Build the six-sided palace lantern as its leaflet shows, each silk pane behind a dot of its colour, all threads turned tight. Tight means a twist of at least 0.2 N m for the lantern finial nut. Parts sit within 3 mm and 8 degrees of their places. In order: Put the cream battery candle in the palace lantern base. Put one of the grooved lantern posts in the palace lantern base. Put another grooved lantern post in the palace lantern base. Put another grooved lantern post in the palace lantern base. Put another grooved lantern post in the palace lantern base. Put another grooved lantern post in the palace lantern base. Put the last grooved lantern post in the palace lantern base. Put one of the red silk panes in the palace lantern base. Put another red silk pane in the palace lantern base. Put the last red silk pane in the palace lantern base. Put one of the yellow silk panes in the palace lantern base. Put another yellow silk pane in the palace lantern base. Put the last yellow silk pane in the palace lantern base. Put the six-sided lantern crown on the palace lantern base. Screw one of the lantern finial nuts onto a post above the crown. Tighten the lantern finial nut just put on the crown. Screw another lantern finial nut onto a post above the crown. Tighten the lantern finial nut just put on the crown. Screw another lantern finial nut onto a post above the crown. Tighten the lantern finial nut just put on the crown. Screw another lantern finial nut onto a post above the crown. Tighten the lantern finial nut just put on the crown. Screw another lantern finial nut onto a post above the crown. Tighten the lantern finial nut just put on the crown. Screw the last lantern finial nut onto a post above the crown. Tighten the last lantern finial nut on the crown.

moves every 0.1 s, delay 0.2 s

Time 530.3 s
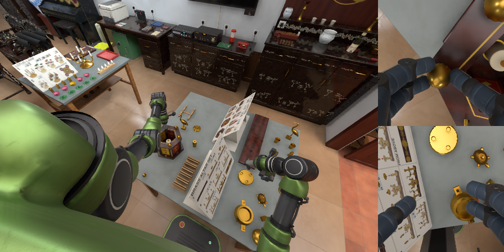C553 R579669309510599514584500445053t500464645i512535646m488534646e559658224 L457710409496598521519521404016t500517645i512485646m488482646e456634330 E528553

L496498500500570502500
L497498501500570502500
L497498501501570501500
L498498502501570501500
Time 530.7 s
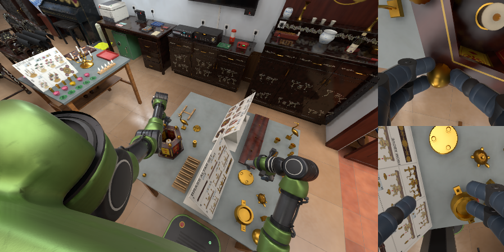C553 R579669309510599514584500445053t500464645i512535646m488534646e559658224 L456710409515598515433521429016t500517645i512485646m488482646e458636328 E528553

L498499502501570501500
L499498502501570501500
L500498502501569501500
L501498501501569500500
